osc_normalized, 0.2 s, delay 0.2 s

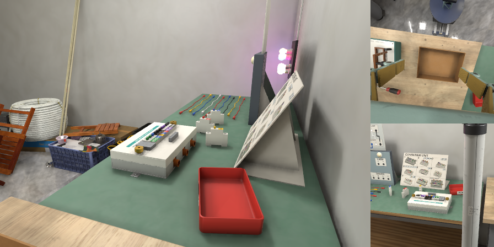R 674 -117 1115, 0 0 -100, 0 100 0, 176. Base. Camera 1032 -92 1202, -32 89 -31, 94 34 0

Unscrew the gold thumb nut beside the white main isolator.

[0.000, 0.000, 0.000, 0.000, 0.000, 0.000, -1.00, 0.223, -0.001, 0.000]
